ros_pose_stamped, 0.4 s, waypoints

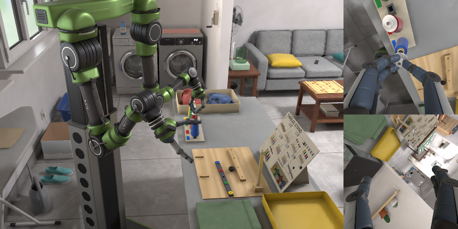R 540 -169 1293, 62 61 -50, -20 73 65, 126, tips 0 -75 146, 12 74 147, -12 74 147. L 193 578 1015, -6 -5 -100, 99 11 -7, 3, tips 0 10 143, 12 -9 145, -12 -9 145. Base. Camera 1007 -1124 1932, -45 77 -45, 87 50 0
right_pose: {position: {x: 0.5404, y: -0.1686, z: 1.2925}, orientation: {x: 0.028, y: 0.864, z: 0.363, w: 0.347}}
right_gripper: {position: 0.1261}
right_thumb: {thumb_x: 0.0000, thumb_y: -0.0749, thumb_z: 0.1456}
right_index: {index_x: 0.0115, index_y: 0.0737, index_z: 0.1467}
right_middle: {middle_x: -0.0115, middle_y: 0.0737, middle_z: 0.1467}
left_pose: {position: {x: 0.1931, y: 0.5780, z: 1.0148}, orientation: {x: -0.665, y: -0.746, z: 0.039, w: 0.006}}
left_gripper: {position: 0.0028}
left_thumb: {thumb_x: 0.0000, thumb_y: 0.0104, thumb_z: 0.1435}
left_index: {index_x: 0.0115, index_y: -0.0095, index_z: 0.1450}
left_middle: {middle_x: -0.0115, middle_y: -0.0094, middle_z: 0.1454}
base: {forward: 0.0000, left: 0.0000, turn_left: 0.000}

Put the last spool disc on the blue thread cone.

right_index: {index_x: 0.0115, index_y: 0.0736, index_z: 0.1468}
right_middle: {middle_x: -0.0115, middle_y: 0.0736, middle_z: 0.1468}
left_pose: {position: {x: 0.1934, y: 0.5783, z: 0.9868}, orientation: {x: -0.665, y: -0.746, z: 0.038, w: 0.009}}
left_gripper: {position: 0.0000}
left_thumb: {thumb_x: 0.0000, thumb_y: -0.0034, thumb_z: 0.1373}
left_index: {index_x: 0.0115, index_y: 0.0034, index_z: 0.1390}
left_middle: {middle_x: -0.0115, middle_y: 0.0054, middle_z: 0.1384}
base: {forward: 0.0000, left: 0.0001, turn_left: 0.000}
